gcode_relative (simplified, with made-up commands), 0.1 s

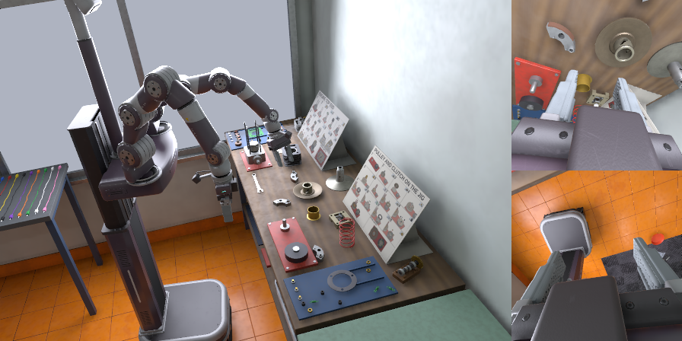R 354 -337 316, 0 0 -100, 0 -100 0, 94. L 609 144 185, 21 -25 -94, 90 44 9, 50. Base. Camera 464 -1516 1188, 0 85 -53, 99 -7 -11

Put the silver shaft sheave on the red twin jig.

T2 G91 G1 X9.9 Y8.6 Z-7.8 A-0.5 B-0.9 C7.3 S50.1
